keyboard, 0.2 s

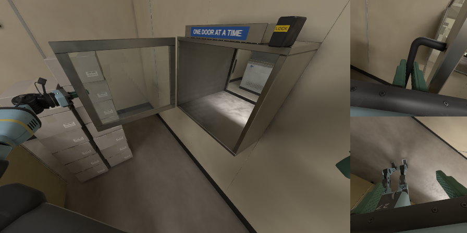R 291 146 67, 0 100 0, 97 0 -24, 110. L -483 275 580, 65 7 76, 76 0 -65, 12. Camera 1399, 0 60 80, 100 0 0

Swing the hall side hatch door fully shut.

L> a9 w23 q2 x4
